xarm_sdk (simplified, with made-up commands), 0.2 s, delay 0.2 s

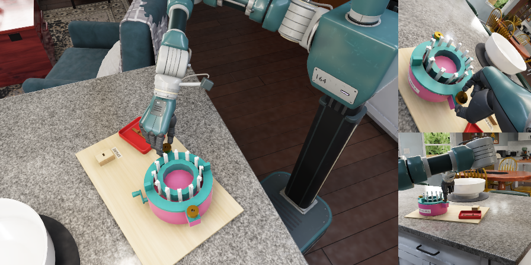R 551 -162 107, 2 6 -100, 88 47 5, 19, tips 15 23 124, 15 71 125, 6 43 74, -10 40 66, -21 40 59. Base. Camera 785 282 721, -41 -52 -75, -78 62 -1
arm.set_servo_cartesian([550.9, -162.4, 106.7, 177.2, -2.5, 118.1])
arm.set_gripper_position(165)
arm.move_thumb(15.2, 23.2, 124.1)
arm.move_index(14.9, 70.8, 125.4)
arm.move_middle(6.4, 43.0, 73.6)
arm.move_ring(-9.7, 40.3, 65.7)
arm.move_little(-21.4, 39.6, 58.9)
base.move(0.0, 0.0, 0.0)

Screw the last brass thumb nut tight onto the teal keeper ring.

arm.set_servo_cartesian([550.5, -162.3, 106.1, 177.2, -2.6, 115.9])
arm.set_gripper_position(100)
arm.move_thumb(15.2, 27.2, 124.1)
arm.move_index(14.9, 64.6, 125.5)
arm.move_middle(6.4, 43.0, 73.7)
arm.move_ring(-9.8, 39.9, 65.7)
arm.move_little(-21.2, 38.7, 60.0)
